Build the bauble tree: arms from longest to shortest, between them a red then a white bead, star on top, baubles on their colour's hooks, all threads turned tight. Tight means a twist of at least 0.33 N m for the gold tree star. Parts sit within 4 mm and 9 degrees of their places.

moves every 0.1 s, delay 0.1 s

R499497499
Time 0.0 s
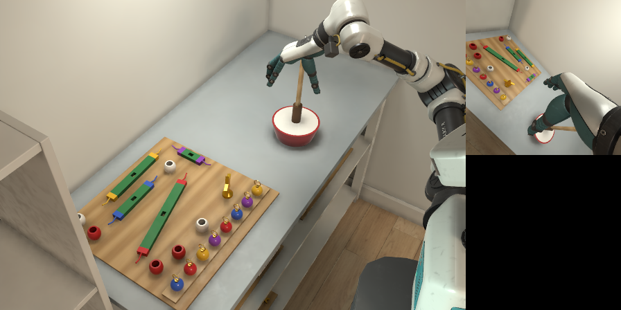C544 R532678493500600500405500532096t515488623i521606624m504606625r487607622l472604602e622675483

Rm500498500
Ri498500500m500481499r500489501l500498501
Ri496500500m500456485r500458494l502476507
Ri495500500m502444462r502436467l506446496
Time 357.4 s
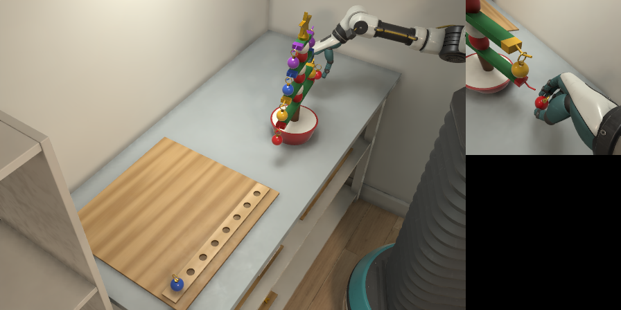C544 R566741593495597474402501520029t515523625i521567626m504567625r488561621l472563610e666699570

hold
R499500496t501506499
hold
hold
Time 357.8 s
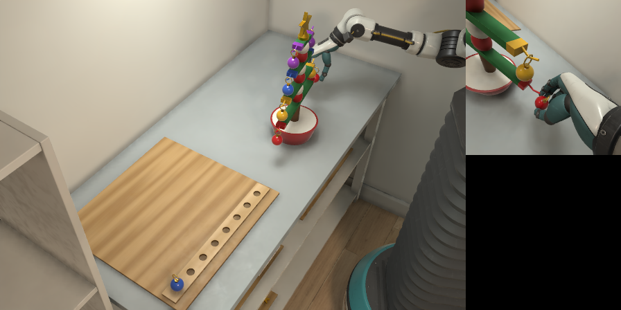C544 R565742592495597475402500520029t515524625i521567626m504568625r488561621l472563610e665701568

hold
R501498498
R502498498
R502498499
hold
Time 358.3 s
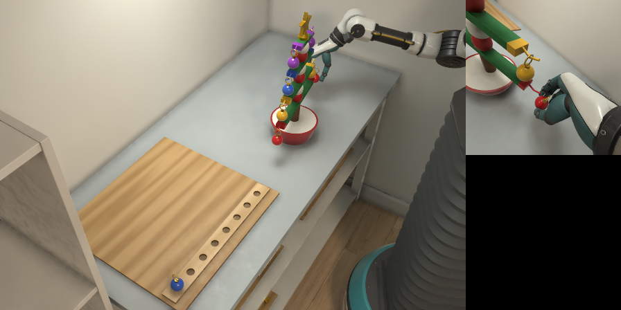C544 R565742591495597475402500520029t515524625i521567626m504568625r488561621l472563610e666701569

hold
hold
R498498496502500499500
R496498493503500498500
R494499488503501498500
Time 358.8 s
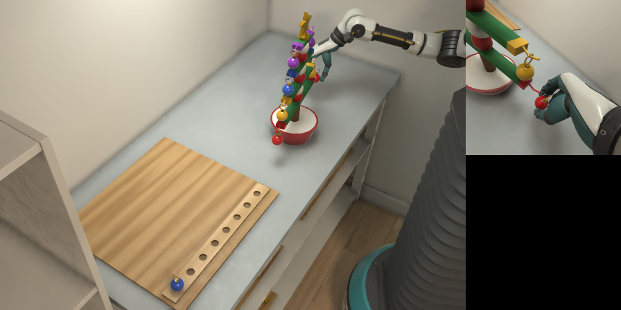C544 R565742591496597476402501520029t515524625i521567626m504568625r488561621l472563610e664702567

R493501485
R493503484500500499500
R494503486
R496504491
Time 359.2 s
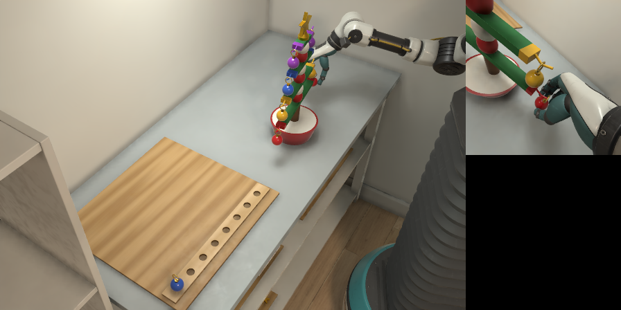C544 R562743586498597477402502520029t515524625i521567626m504568625r488561621l472563610e661705562

R498505494
hold
hold
hold
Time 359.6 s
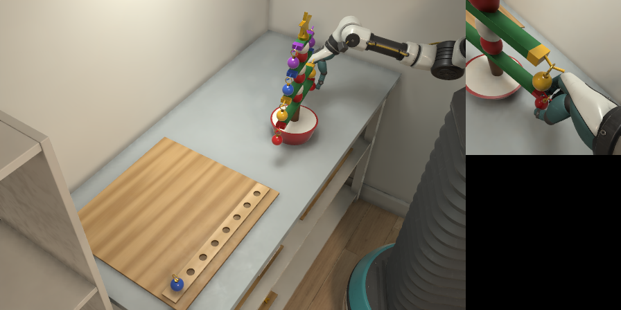C544 R561745584498597477402503520029t515524625i521567626m504568625r488561621l472563610e660706560

R501499499t501504500i500497500
Rt500501500i500499500m500499500
Rt500499500i500501500m500501500r500501500l500501500
Rt500497500i500503500m500504500r500504500l500504500
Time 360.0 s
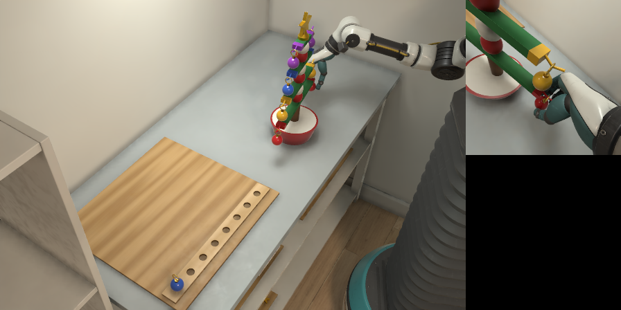C544 R561745584498597477402502520030t515522625i521568626m504568625r488561622l472563610e660706560

Rt500495500i500505500m500506500r500506500l500506500
Rt500491500i500511500m500510500r500516500l500513500
Rt500494500l500513500
Ri500506500r500511500l500511499
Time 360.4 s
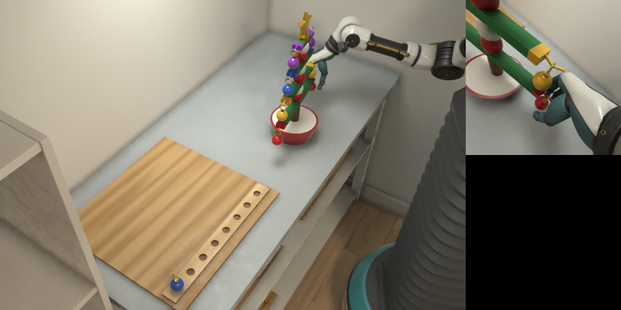C544 R562745584498597477402503520047t515515625i521577626m504577625r488575622l472575610e660706560

Rm500501500
hold
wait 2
R501497500
R502493505
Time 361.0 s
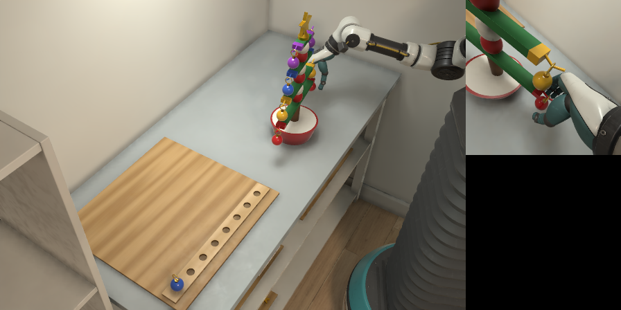C544 R562745584498597477402502520049t515514625i521579626m504579625r487579622l472581609e660706561

R503489511
R503484516
R504480519
R502474515
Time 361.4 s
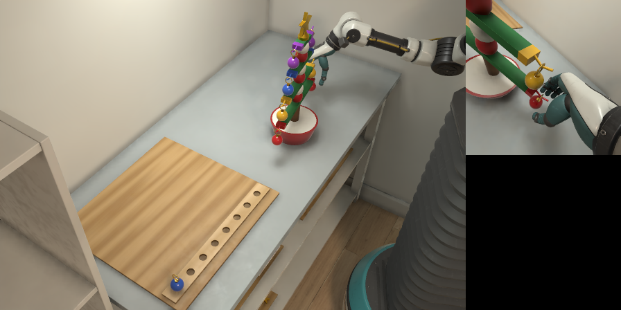C544 R562741589498597477402502520049t515514625i521579626m504579625r487579622l472581609e661702566

R498469508
R493460499500501500500
R490454494
R488449491500502499500
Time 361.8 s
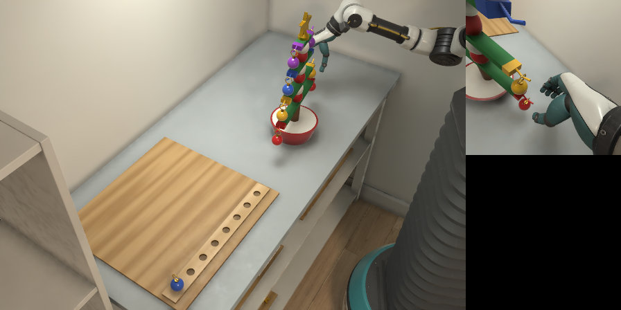C544 R561728592498597477402503521049t515514625i521579626m504579625r487579622l472581609e658698570

R486448491
R484446489500502498500
R482446488501503498500
R480447487502504497500
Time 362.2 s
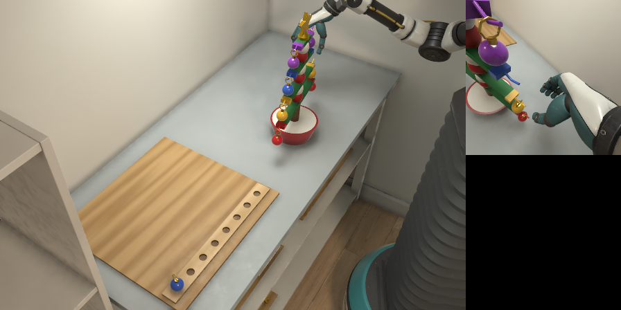C544 R555708588499597477403504524049t515514625i521579626m504579625r487579622l472581609e645694568

R479451486503504496500
R478456485503504496500
R479463485504504496500
R483473488503503497500
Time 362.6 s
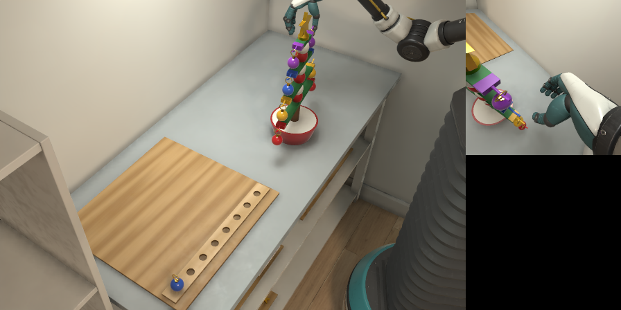C544 R546690584502598481405508530049t515514625i521579626m504579625r487579622l472581609e625687558

R489483491503502498500
R496492495
R499496497501501499500
hold
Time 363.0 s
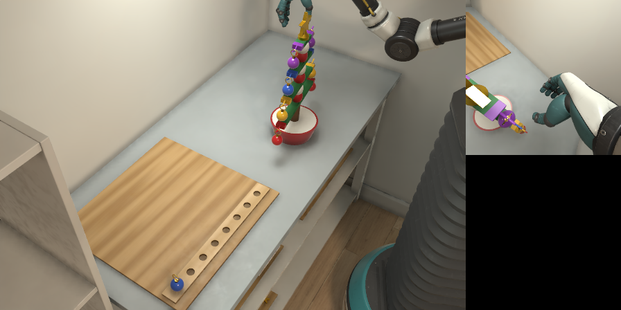C544 R542684581505599484406510533049t515514625i521579626m504579625r487579622l472581609e619684554

R501498499500500500500
hold
hold
B502502503
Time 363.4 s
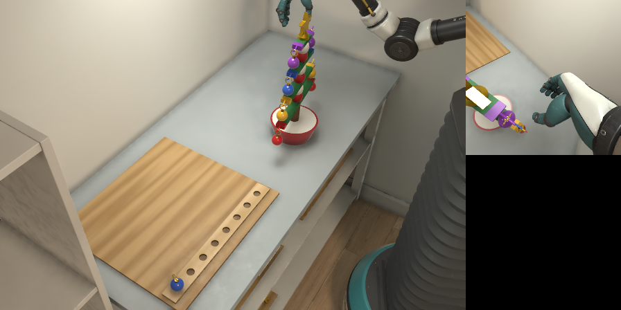C544 R542684581505599484406510533049t515514625i521579626m504579625r487579622l472581609e619684554

B507508511
B514517523
B522526535
B528535546
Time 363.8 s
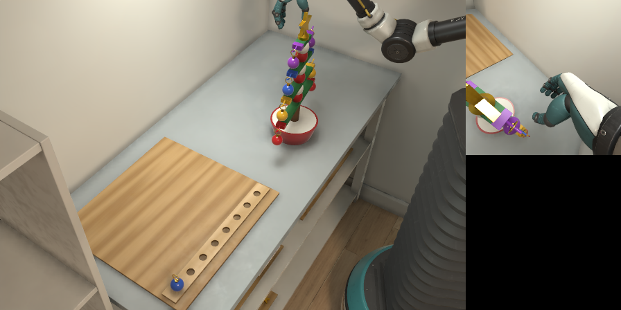C544 R534684572505599484405510529049t515514625i521579626m504579625r487579622l472581609e607684545

B534542555
B537548563
B541552569
B542554572
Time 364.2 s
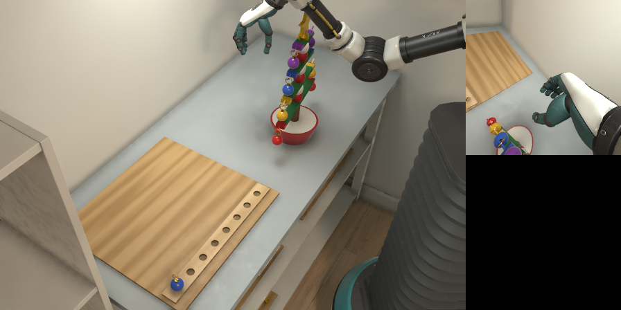C544 R501684531508599485401510512049t515514625i521579626m504579625r487579622l472581609e577684515

B541553571
B540553570
B538549565
B536545560
